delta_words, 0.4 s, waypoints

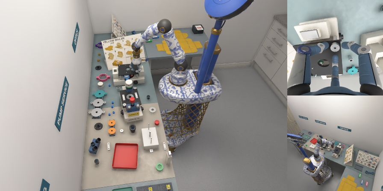R -60 1122 1308, 0 100 0, -50 0 -86, 39, tips 0 -27 146, 23 14 146, -24 14 146. Base. Camera 2093, 0 75 66, 100 0 0

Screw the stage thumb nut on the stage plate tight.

R down 5 ccw 51 close 2t500502500i499499500m502499500
